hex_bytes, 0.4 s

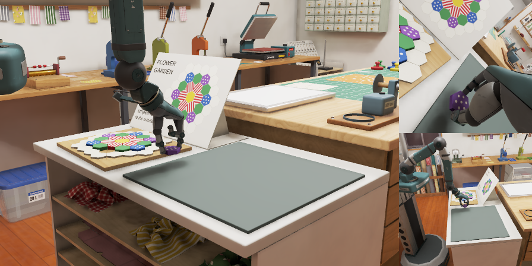R -79 338 1144, 5 100 -3, 76 -2 65, 24, tips 15 19 125, 15 72 126, 7 44 65. Base. Camera 399, 0 25 97, 100 1 0

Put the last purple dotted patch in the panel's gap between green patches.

C856837B476381B561E81800800800800800800800800800800800800
